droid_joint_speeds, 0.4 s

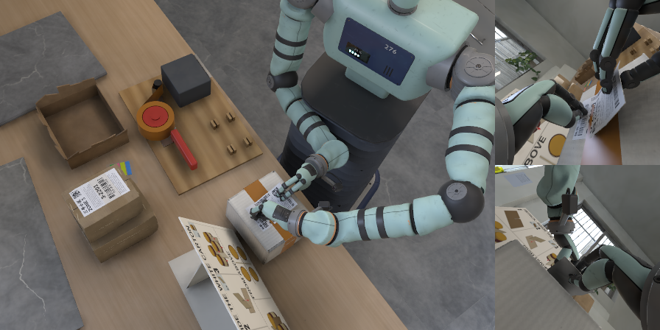R joints 20 1 -58 92 -63 -90 108, 458 13 132, 88 -23 -42, 43 -4 90, 0, tips 12 35 103, 17 42 104, 1 42 105. L joints 87 42 -103 83 8 20 64, 530 -9 115, 9 -42 -91, -20 88 -42, 0, tips 9 -39 100, 17 -36 103, 2 -42 104. Torso joints 239. Base. Camera 998 183 1282, -42 -23 -88, -60 80 8

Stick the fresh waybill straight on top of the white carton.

[0.00, 0.00, 0.00, 0.00, 0.00, 0.00, 0.00, 1.00, -0.002, -0.075, 0.043, 0.000, 0.050, 0.025, -0.007, 0.022, 0.012, 0.00, 0.00, 0.00, 0.00, 0.00, 0.00, 0.00, 1.00, 0.000, 0.000, 0.000, 0.000, 0.000, 0.000, 0.000, 0.000, 0.000, 0.000, 0.000, 0.000, 0.000]
